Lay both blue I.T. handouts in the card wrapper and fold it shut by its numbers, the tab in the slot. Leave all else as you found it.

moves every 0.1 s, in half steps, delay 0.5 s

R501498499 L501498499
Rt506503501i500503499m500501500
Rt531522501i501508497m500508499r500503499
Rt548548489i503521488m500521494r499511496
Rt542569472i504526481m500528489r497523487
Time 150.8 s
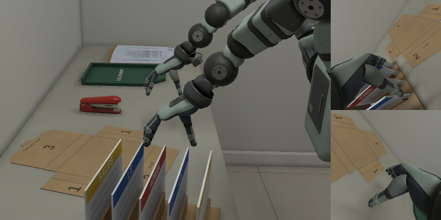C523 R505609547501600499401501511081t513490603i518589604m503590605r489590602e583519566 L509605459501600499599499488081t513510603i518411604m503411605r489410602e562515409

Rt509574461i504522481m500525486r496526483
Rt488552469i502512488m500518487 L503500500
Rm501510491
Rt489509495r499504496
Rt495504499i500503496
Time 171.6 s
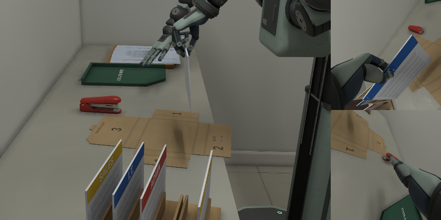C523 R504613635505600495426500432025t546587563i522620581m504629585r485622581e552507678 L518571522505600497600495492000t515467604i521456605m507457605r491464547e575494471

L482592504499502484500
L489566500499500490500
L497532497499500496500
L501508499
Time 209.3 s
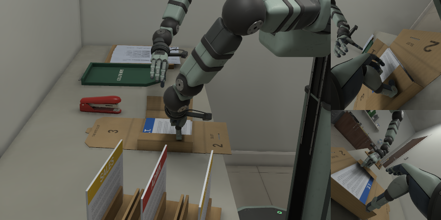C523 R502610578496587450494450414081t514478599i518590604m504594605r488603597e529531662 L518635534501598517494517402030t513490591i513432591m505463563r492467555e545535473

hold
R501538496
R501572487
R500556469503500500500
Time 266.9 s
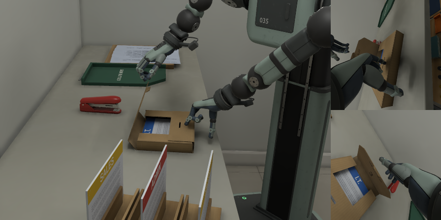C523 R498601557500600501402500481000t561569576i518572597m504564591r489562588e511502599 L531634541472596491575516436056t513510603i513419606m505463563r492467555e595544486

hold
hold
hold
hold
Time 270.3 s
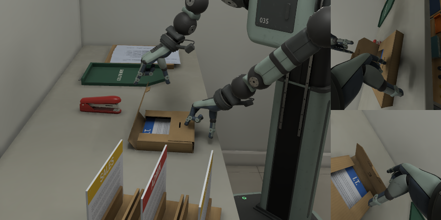C523 R495603558499600501402499481061t513490603i513589604m505537562r492534555e510504599 L531634541472596491575516436057t513510603i513419605m505463563r492467555e595544486

R462498504499502499500
R456500504500506497500e483512525
R452504506501508496500e483516523
R450506504500506494500e489514514
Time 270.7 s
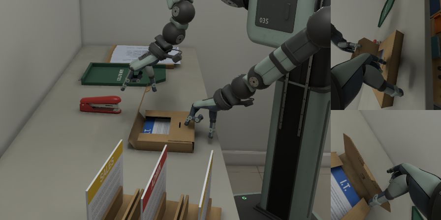C523 R483611561494600501402494481061t513490603i513589604m505537562r492534555e506509600 L531634541472596491575516436056t513510603i513419605m505463563r492467555e595544486

R452512503500508494500e490518507
R452518503500510497500
R453520501500510497500
R458520500500508497500
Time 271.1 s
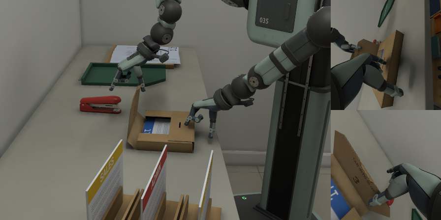C523 R476611562495600501402495483061t513490603i513589604m505537562r492534555e502511605 L531634541472596491575516436056t513510603i513419605m505463563r492467555e595544486

R475512500500504497500
R492502500
R499498501
hold
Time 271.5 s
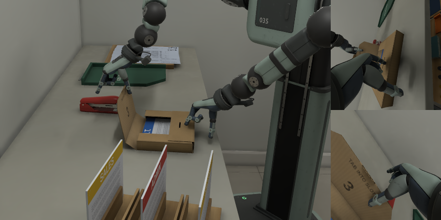C523 R464614562499600501400499490061t513490603i513589604m505537562r492534555e500515607 L531634541472596491575516436056t513510603i513419605m505463563r492467555e595544486

hold
hold
hold
R483522486500506497500t500508501i500497501
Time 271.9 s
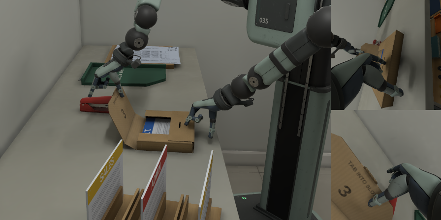C523 R459617562501600501400501493061t513489603i513589604m505537562r492534555e499518607 L531634541472596491575516436056t513510603i513419605m505463563r492467555e595544486

R463546474500512492500t500510498i500494501
R460558472500514489500t500513493i500491499
R466558477499514487500t500504499i500490494
R479554482499512487500t500496503i500490490
R489546483499510487500t500494505i500491489
R497538483500506489500t501504501i500498501
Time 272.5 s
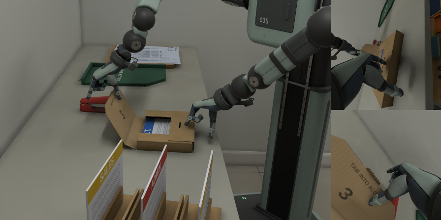C523 R457618561501600501400501495059t513491604i513589604m505537562r492534555e499520605 L531634541472596491575516436056t513510603i513419605m505463563r492467555e595544486

R501534487499502490500t500514494i500501507m500500498r500500499
R501530493497500492500r500500498
R496522499499500493500i500498502m500500498
R499512501t500504498i500496500m500500498r500500498
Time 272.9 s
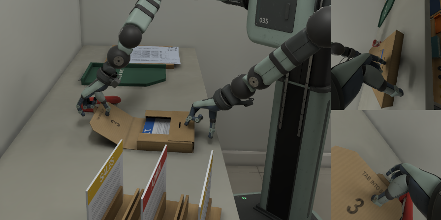C523 R450631556511599501401511505044t512499603i513574599m505537562r492534555e500535596 L531634541472596491575516436056t513510603i513419605m505463563r492467555e595544486

Rt501503499i501496500 Li501506501
R501498501500500500500t501503500i501496500m500500498
Rt500504500i500496500r500500499
Rt500504500i500497500
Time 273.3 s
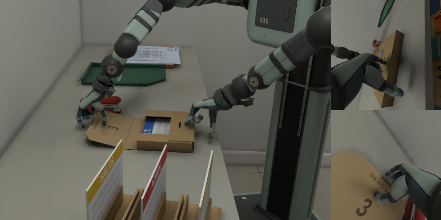C523 R450639553520598500402520507034t512508599i513573602m505537561r492534554e502544592 L531634541472596491575516436056t513510603i513419605m505463563r492467555e595544486

Ri500497500m500500499r500501499
Rt500495495i499505494m500500504r500500504 Li501507502
Rt501495492i500503490
Rt500495491m500500502
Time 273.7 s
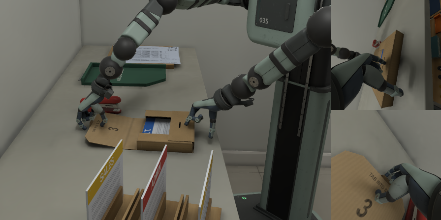C523 R449640553521598500403521507029t513511598i513568602m505537559r492534552e503546591 L531634541472596491575516436057t513510603i513419605m505463563r492467555e595544486

Rt498499496m500500502
Rt499500499 Li502506501
Li502505501
hold
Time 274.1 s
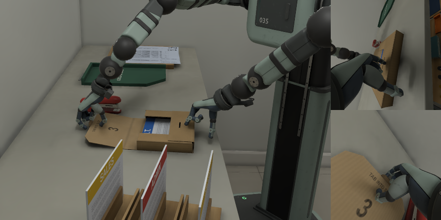C523 R449640553521598500403521507028t513512596i513567598m505537560r492534554e503546591 L531634541472596491575516436057t513510603i513419606m505463563r492467555e595544486

hold
Li502504501
Rm501500500
hold
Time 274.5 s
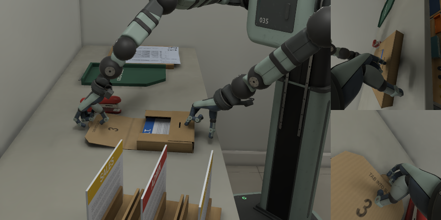C523 R449640553521598500402521507030t512510591i513568592m505537562r492534556e503546591 L531634541472596491575516436056t513510603i513419606m505463563r492467555e595544486

hold
Li502503500
Rm499500500
hold
hold
Li502505501
hold
Li502506502
Li502507502
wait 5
R504508501500500503500 Li501507501
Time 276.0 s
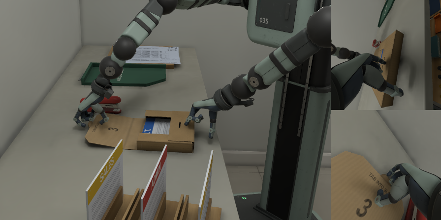C523 R449640553521598500402521507030t513511591i513568592m505537563r492534556e503546591 L531634541472596491575516436057t513510603i513418606m505463563r492467555e595544486

R507516501
R516516501500500506500
R518510501501500510500m501500500
R514508500503500520500
R510508499501500527500
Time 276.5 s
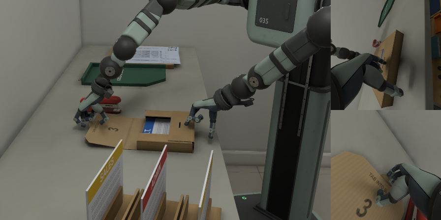C523 R449640553521598500402521507030t513511591i513568592m505537563r492534556e503546591 L531634541472596491575516436057t513510603i513419606m505463563r492467555e595544486

R508506500501498527500
R508504500501498524500
R510504501501500516500i499500499
R513506501501500507500t501498500m499500500
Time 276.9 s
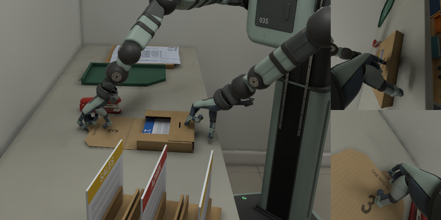C523 R452643553514599500401514508030t513511591i513568592m505537563r492534556e503546591 L531634541472596491575516436056t513510603i513419606m505463563r492467555e595544486

R514506500500500503500
R517506500t501496501
R517508500501500496500t501495501
R517508500500500492500t501494501 Li502506501
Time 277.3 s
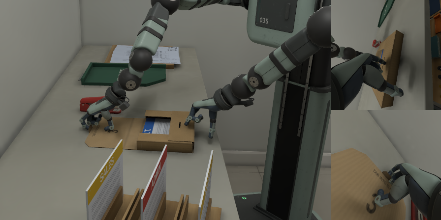C523 R452644553495600501400495507029t512512590i513569592m506537563r492534556e504546589 L531634541472596491575516436057t513510603i513419605m505463563r492467555e595544486

R514510500500500486500t500493500i500498500
R513512501500500483500t500493500
R513512501499500487500t500496500
Rt500503500i501494500m500500499r500500499
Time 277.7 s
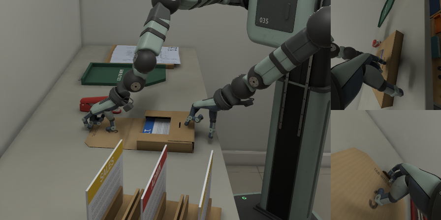C523 R454644553493600501400493507027t513513591i513570591m505537563r492534556e505546588 L531634541472596491575516436056t513510603i513419605m505463563r492467555e595544486

Rt500507500i501492500m500500497r500500497
Rt500507499i501491500
Rt500505499m500500497
Rt500496500i500500502m500500502r500500502
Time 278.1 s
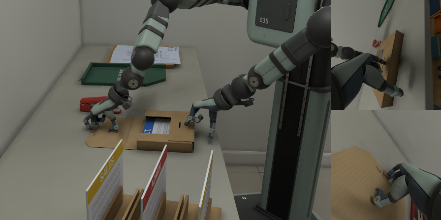C523 R456644552502600501400502507033t513509591i513571591m505537563r492534556e504545589 L531634541472596491575516436057t513510603i513419605m505463563r492467555e595544486

hold
Ri500502502
Li503507502
Ri499501503
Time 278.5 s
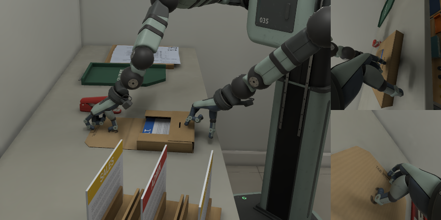C523 R456644553502600501400502508025t513515591i513568590m505537560r492534553e504545590 L531634541472596491575516436057t513510603i513419605m505463563r492467555e595544486

hold
hold
hold
R504504501 Li502506501
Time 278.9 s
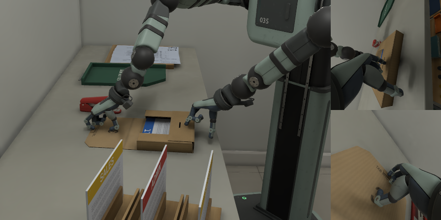C523 R456644552502600501400502507030t513510591i513569590m505537562r492534555e504545590 L531634541472596491575516436057t513510603i513418605m505463563r492467555e595544486

R503472508
R497438523500500494500i500500502
R486430551500500494500i500499500
R482448575500500492500i500499499
R480466574500500492500e474466568 Li501506501
R483476559500500494500i500500499e482480555
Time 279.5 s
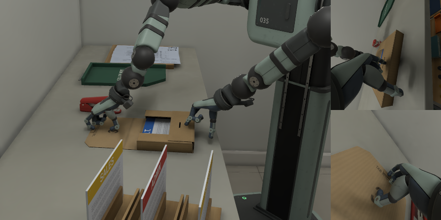C523 R457643552502600501400502507031t513510591i513569591m505537562r492534555e504544590 L531634541472596491575516436057t513510603i513419606m505463563r492467555e595544486

R493488533i500500499
R499496510
hold
hold
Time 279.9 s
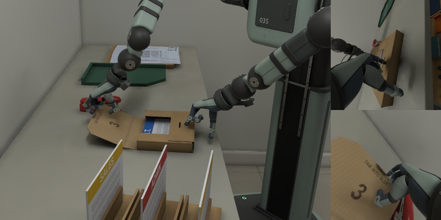C523 R455632562506600501400506507030t513510591i513569593m505537562r492534555e499531600 L531634540472596491575516436057t513510603i514418606m505463563r492467555e595544486

hold
hold
Li502506501
hold
